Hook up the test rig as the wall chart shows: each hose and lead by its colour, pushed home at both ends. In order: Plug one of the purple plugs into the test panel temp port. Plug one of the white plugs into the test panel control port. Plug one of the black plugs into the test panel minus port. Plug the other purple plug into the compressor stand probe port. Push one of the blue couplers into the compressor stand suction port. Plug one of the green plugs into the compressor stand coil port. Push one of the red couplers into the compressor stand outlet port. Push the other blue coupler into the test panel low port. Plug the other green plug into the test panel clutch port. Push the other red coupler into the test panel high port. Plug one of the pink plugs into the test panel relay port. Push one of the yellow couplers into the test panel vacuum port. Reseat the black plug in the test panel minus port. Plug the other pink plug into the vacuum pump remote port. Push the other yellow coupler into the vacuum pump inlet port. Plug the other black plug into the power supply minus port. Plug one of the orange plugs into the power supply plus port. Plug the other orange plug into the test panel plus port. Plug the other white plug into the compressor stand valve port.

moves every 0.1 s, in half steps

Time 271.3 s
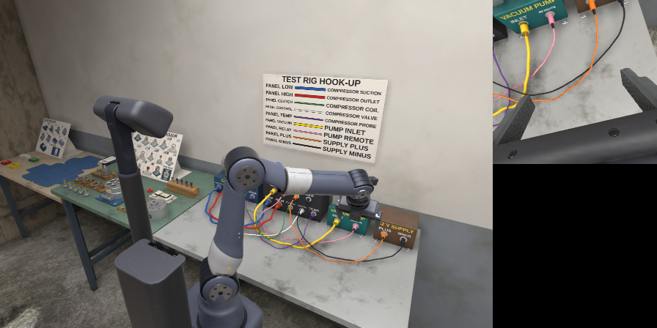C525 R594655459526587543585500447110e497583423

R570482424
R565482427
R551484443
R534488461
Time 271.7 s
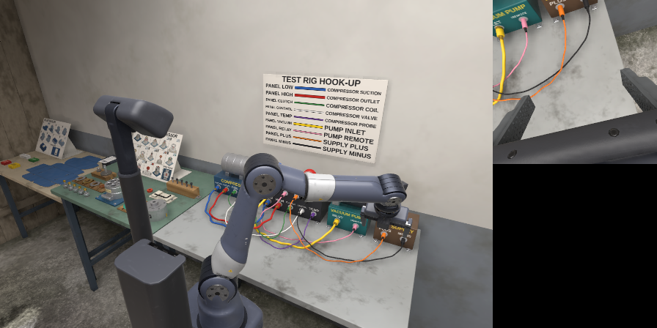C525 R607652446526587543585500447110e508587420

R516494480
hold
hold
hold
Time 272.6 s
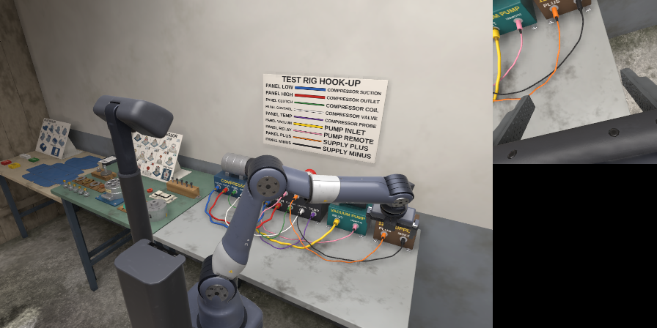C525 R610650442527587542585500447110e510588419

hold
hold
hold
hold
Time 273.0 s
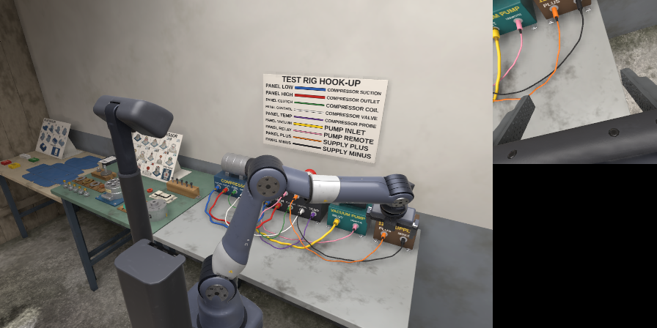C525 R610650442527587542585500447110e510588419

hold
hold
hold
hold
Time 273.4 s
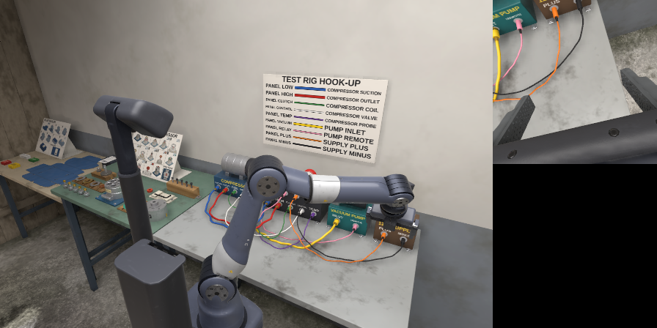C525 R610650442527587542585500447110e510588419

done
